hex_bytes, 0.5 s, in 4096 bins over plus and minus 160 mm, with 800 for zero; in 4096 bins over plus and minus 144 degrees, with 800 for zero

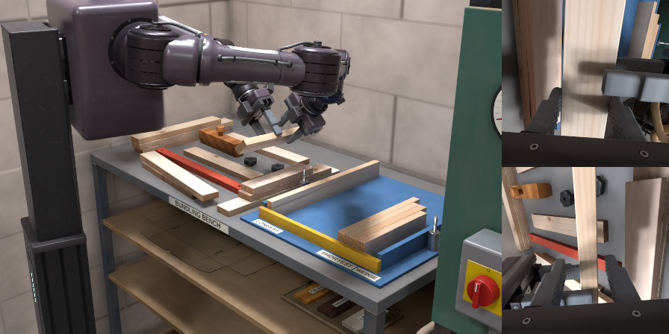R 89 512 1604, -46 71 53, 46 71 -54, 43. L 50 524 1598, 46 71 -53, 46 -71 -53, 49. Base. Camera 685, 0 36 93, 100 1 0

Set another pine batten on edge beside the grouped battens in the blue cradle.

81A7F4813800800800DDD8097F57FA800800800A41800800800
